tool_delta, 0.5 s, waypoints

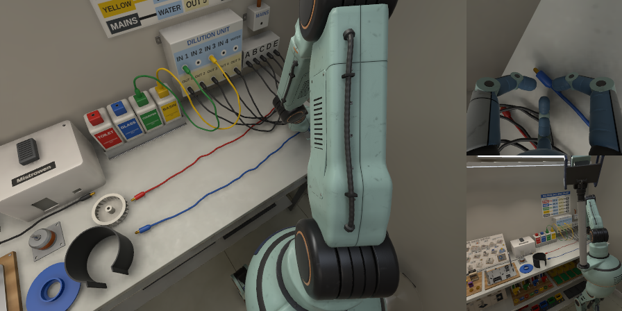R 278 668 556, 48 79 39, -60 62 -51, 27, tips 0 -21 133, 19 11 132, -19 11 133. Base. Head -32 58. Camera 695, 0 85 53, 100 0 0

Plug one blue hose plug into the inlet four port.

R498498524500497498500t500499499i500500500m500500500 B500500500
